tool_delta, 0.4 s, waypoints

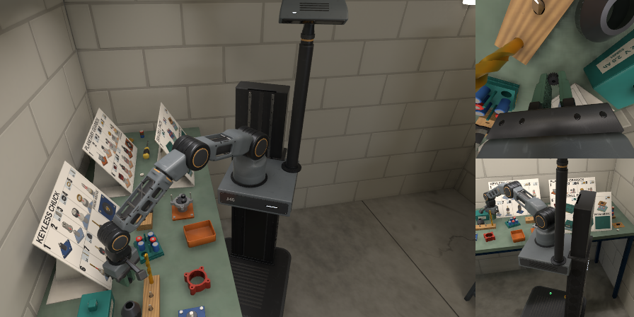R -346 867 641, 2 100 0, -44 0 -90, 16. Base. Camera 915, 1 54 84, 100 -1 0

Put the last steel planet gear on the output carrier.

R491432428500506488484
